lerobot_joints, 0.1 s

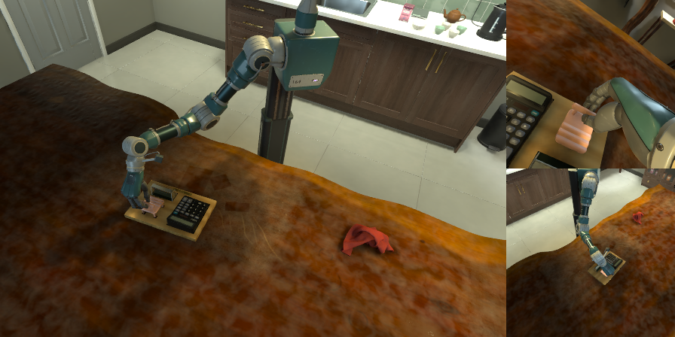R joints -9 33 57 73 49 -71 -23, 304 -642 857, 5 22 -97, 85 -52 -8, 8, tips 15 34 125, 23 57 125, 6 56 125, -10 43 56, -22 42 51. Torso joints 808. Base. Camera 1116 -487 1840, -67 21 -71, 24 97 7
{"j1.pos": -8.7, "j2.pos": 33.2, "j3.pos": 57.2, "j4.pos": 73.1, "j5.pos": 49.0, "j6.pos": -71.3, "j7.pos": -23.5, "grip.pos": 8, "thumb_x.pos": 15.3, "thumb_y.pos": 33.7, "thumb_z.pos": 124.7, "index_x.pos": 23.5, "index_y.pos": 57.0, "index_z.pos": 125.4, "middle_x.pos": 6.2, "middle_y.pos": 56.4, "middle_z.pos": 125.2, "ring_x.pos": -10.0, "ring_y.pos": 43.4, "ring_z.pos": 55.6, "little_x.pos": -21.8, "little_y.pos": 41.6, "little_z.pos": 51.3, "t1.pos": 808.2, "forward.pos": 0.0, "left.pos": 0.0, "turn_left.pos": 0.0}

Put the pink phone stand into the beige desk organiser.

{"j1.pos": -8.5, "j2.pos": 32.9, "j3.pos": 56.9, "j4.pos": 72.3, "j5.pos": 48.9, "j6.pos": -70.5, "j7.pos": -24.0, "grip.pos": 0, "thumb_x.pos": 15.9, "thumb_y.pos": 45.8, "thumb_z.pos": 121.3, "index_x.pos": 22.6, "index_y.pos": 52.2, "index_z.pos": 123.6, "middle_x.pos": 5.6, "middle_y.pos": 50.6, "middle_z.pos": 122.5, "ring_x.pos": -10.1, "ring_y.pos": 43.7, "ring_z.pos": 55.4, "little_x.pos": -21.2, "little_y.pos": 41.1, "little_z.pos": 52.0, "t1.pos": 808.3, "forward.pos": 0.0, "left.pos": 0.0, "turn_left.pos": 0.0}
